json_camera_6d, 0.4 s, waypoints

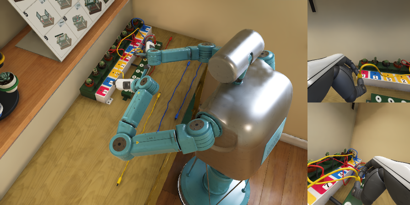R -62 -279 1581, -42 21 88, 30 -89 35, 3, tips 17 34 106, 19 58 108, 6 46 63. L -148 -93 1367, -12 -7 99, 99 -5 11, 2, tips 18 -34 106, 19 -58 108, 7 -45 62. Base. Camera 2035, 0 -58 -81
{"right": {"position": [-0.062, -0.279, 1.581], "rotation": [-0.857, -0.410, -0.314, 0.295, -0.888, 0.353], "gripper": 0.003, "thumb": [0.017, 0.034, 0.106], "index": [0.019, 0.058, 0.108], "middle": [0.006, 0.046, 0.063]}, "left": {"position": [-0.148, -0.093, 1.367], "rotation": [-0.045, -0.996, -0.073, 0.992, -0.053, 0.113], "gripper": 0.002, "thumb": [0.018, -0.034, 0.106], "index": [0.019, -0.058, 0.108], "middle": [0.007, -0.045, 0.062]}, "base": [0.000, 0.000, 0.000]}

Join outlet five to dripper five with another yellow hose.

{"right": {"position": [-0.058, -0.276, 1.608], "rotation": [-0.580, -0.721, -0.379, 0.555, -0.690, 0.464], "gripper": 0.000, "thumb": [0.018, 0.042, 0.102], "index": [0.020, 0.049, 0.103], "middle": [0.006, 0.046, 0.063]}, "left": {"position": [-0.148, -0.093, 1.367], "rotation": [-0.044, -0.996, -0.072, 0.992, -0.052, 0.114], "gripper": 0.000, "thumb": [0.019, -0.043, 0.101], "index": [0.021, -0.049, 0.103], "middle": [0.007, -0.045, 0.062]}, "base": [0.000, 0.000, 0.000]}
